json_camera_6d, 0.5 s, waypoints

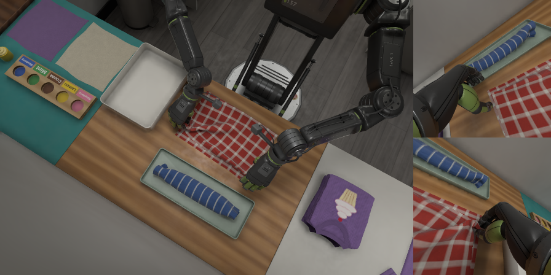R -85 -54 1047, 1 33 95, -70 68 -23, 7, tips 15 35 125, 21 57 126, 4 58 126, -12 57 122, -28 59 110. L 149 116 930, -10 13 99, 57 -81 16, 61, tips 15 -9 124, 21 -85 125, 4 -84 125, -12 -85 122, -27 -87 109. Base. Camera 1820, 3 -29 -96
{"right": {"position": [-0.085, -0.054, 1.047], "rotation": [0.712, 0.662, -0.234, -0.702, 0.675, -0.228], "gripper": 0.007, "thumb": [0.015, 0.035, 0.125], "index": [0.021, 0.057, 0.126], "middle": [0.004, 0.058, 0.126], "ring": [-0.012, 0.057, 0.122], "little": [-0.028, 0.059, 0.110]}, "left": {"position": [0.149, 0.116, 0.930], "rotation": [-0.819, -0.574, -0.003, 0.566, -0.808, 0.163], "gripper": 0.061, "thumb": [0.015, -0.009, 0.124], "index": [0.021, -0.085, 0.125], "middle": [0.004, -0.084, 0.125], "ring": [-0.012, -0.085, 0.122], "little": [-0.027, -0.087, 0.109]}, "base": [0.000, 0.000, 0.000]}

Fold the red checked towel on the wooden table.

{"right": {"position": [-0.085, -0.054, 1.048], "rotation": [0.712, 0.662, -0.233, -0.702, 0.675, -0.227], "gripper": 0.000, "thumb": [0.015, 0.045, 0.124], "index": [0.021, 0.047, 0.125], "middle": [0.004, 0.047, 0.125], "ring": [-0.012, 0.047, 0.122], "little": [-0.028, 0.049, 0.110]}, "left": {"position": [0.149, 0.116, 0.930], "rotation": [-0.819, -0.574, -0.003, 0.566, -0.808, 0.163], "gripper": 0.061, "thumb": [0.015, -0.008, 0.125], "index": [0.022, -0.085, 0.125], "middle": [0.004, -0.085, 0.125], "ring": [-0.012, -0.085, 0.122], "little": [-0.027, -0.087, 0.109]}, "base": [0.000, 0.000, 0.000]}
